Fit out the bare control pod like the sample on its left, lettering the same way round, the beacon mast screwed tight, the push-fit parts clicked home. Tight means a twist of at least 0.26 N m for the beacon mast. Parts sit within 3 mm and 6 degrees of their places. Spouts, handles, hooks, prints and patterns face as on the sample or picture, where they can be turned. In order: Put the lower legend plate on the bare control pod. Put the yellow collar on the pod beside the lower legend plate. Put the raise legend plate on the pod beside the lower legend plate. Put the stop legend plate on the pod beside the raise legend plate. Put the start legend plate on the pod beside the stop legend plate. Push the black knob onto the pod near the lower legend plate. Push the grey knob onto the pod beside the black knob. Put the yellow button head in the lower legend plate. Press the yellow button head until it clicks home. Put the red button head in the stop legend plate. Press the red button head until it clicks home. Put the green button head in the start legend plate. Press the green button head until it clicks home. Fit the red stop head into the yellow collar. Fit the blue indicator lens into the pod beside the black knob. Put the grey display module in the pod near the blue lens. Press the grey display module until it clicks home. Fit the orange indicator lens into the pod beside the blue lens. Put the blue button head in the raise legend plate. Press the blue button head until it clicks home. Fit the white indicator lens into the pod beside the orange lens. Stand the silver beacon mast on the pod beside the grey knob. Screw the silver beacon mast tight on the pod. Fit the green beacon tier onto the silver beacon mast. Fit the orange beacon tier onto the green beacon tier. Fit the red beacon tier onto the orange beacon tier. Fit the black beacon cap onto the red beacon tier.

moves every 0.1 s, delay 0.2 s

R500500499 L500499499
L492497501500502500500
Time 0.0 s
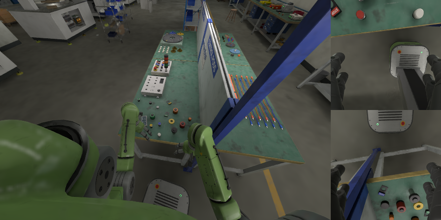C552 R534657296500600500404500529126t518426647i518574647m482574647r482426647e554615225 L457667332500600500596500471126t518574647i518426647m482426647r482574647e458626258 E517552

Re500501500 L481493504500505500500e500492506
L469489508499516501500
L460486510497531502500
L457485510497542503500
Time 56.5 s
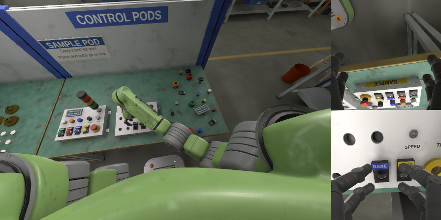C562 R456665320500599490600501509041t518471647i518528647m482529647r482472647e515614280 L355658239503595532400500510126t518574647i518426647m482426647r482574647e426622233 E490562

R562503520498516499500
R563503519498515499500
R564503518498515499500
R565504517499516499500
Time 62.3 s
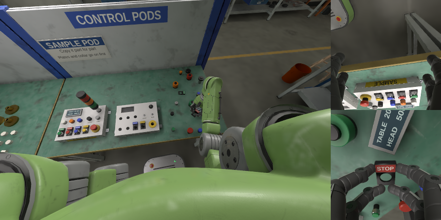C562 R551671340489598486574499433029t518477646i518523646m482510643r482491643e550617273 L355658239503595532400500510126t518574647i518426647m482426647r482574647e425622233 E490562

R433494493501484501500
R434494490502483501500
R434495488502483501500
R435494486501484500500
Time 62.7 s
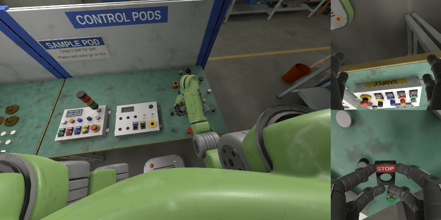C562 R524668339494599486588499452029t518477646i518523646m482510643r482491643e544617274 L355658239503595532400500510126t518574647i518426647m482426647r482574647e425622233 E490562

R435494484501484500500
R435495483501484501500
R435495482501484501500
R436495480501484501500
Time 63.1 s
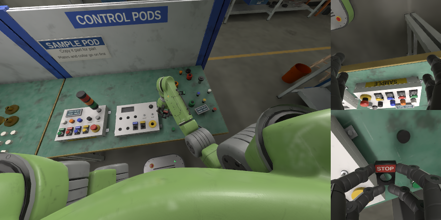C562 R497666334498599487596498474029t518477646i518523646m482510643r482491643e536616277 L355658239503595532400500510126t518574647i518426647m482426647r482574647e425622233 E490562

R436495479502484502500
R437496478502484502500
R438497477501485501500
R439501477501489501500
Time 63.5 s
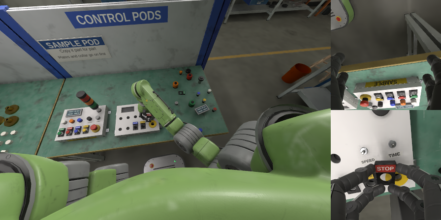C562 R470664326501599488600498496029t518477646i518523646m482510643r482491643e524614280 L355658239503595532400500510126t518574647i518426647m482426647r482574647e425622233 E490562

R442505479501493502500
R457511484
R474514490
R489510495500500501500
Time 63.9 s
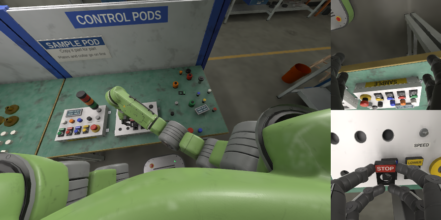C562 R445665316503599490599498513029t518477646i518523646m482510643r482491643e508611282 L355658239503595532400500510126t518574647i518426647m482426647r482574647e425622233 E490562

hold
R501500500
hold
hold
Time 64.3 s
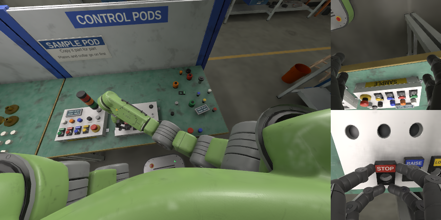C562 R438669314503599490599499514029t518477646i518523646m482510643r482491643e503612282 L355658239503595532400500510126t518574647i518426647m482426647r482574647e426622233 E490562

R501502500500499501500
R501505500
R502507499
R501506499500500501500
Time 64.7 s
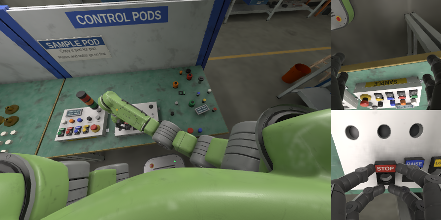C562 R437669314502599490599500514029t518477646i518523646m482510643r482491643e504612282 L355658239503595532400500510126t518574647i518426647m482426647r482574647e426622233 E490562

hold
hold
hold
Rt500505499i500493498
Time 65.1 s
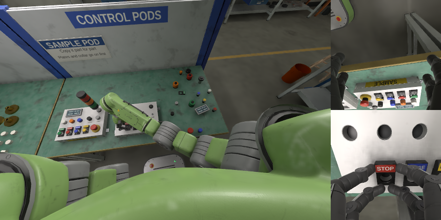C562 R437672314501599490599501515029t518477646i518523646m482510643r482491643e504613282 L355658239503595532400500510126t518574647i518426647m482426647r482574647e426622233 E490562

Rt499500500i500499500
Rt500499500i500501500m500501500r500499500
Rt500499500i500502500m500502500r500498500
Rt500498499m500503500r500497500
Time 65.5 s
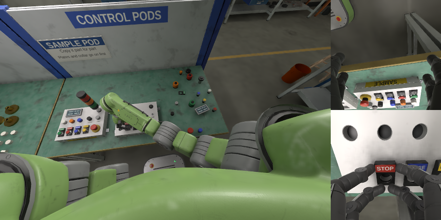C562 R437672314501599490599501515031t518476647i518523646m482510643r482491643e504613282 L355658239503595532400500510126t518574647i518426647m482426647r482574647e426622233 E490562

R502497500t500497500i500502500m500504501r500496501
R506488502i500502500
R513479507500501500500t501500500i500501500m500509502r500490502
R528480519500505500500t500501500m500510502r500489502
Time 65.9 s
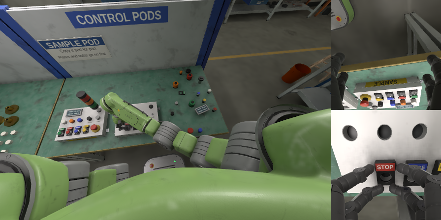C562 R438671314501599490599501515035t518474646i518525646m482513643r482488643e504613282 L355658239503595532400500510126t518574647i518426647m482426647r482574647e426622233 E490562

R542486530500510500500t500501500m500509502r500490502
R551495536499518499500m500506502r500494502
R553501538498525499500r500496501
R554505539498530500500m500502501r500498501
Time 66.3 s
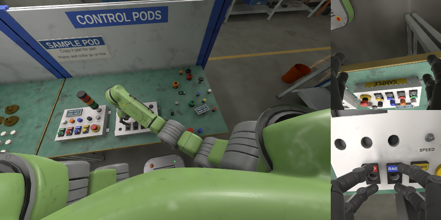C562 R448664322500599490600501508037t518474646i518526647m482523645r482478645e511612284 L355658239503595532400500510126t518574647i518426647m482426647r482574647e426622233 E490562

R553506539498531500500
R553506539498531500500
R552506540498530500500
R552506541499531500500
